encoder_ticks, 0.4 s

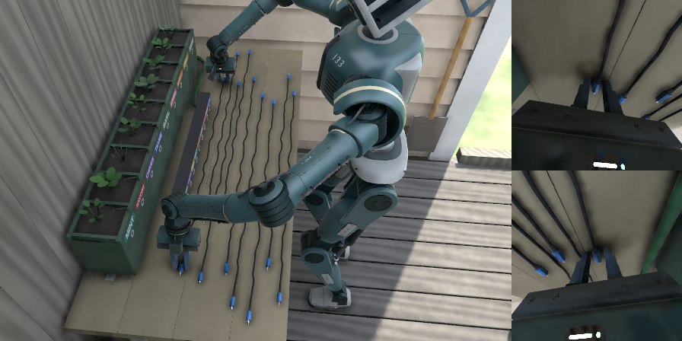R joints 87 41 -124 72 -98 66 -53, 521 -381 835, 0 -31 -95, 100 2 -1, 26. L joints 79 51 -110 71 -105 68 -60, 506 449 835, 0 31 -95, -100 -2 -1, 23. Torso joints 449. Base. Camera 214 1028 1961, 8 -64 -76, -99 -12 -1
3038,2513,639,2870,939,2794,1440,26,2947,2631,799,2859,848,2826,1362,23,449,0,0,2048

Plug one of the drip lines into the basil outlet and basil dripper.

3038,2513,639,2869,939,2794,1439,2,2945,2630,799,2856,848,2825,1361,2,449,0,0,2048
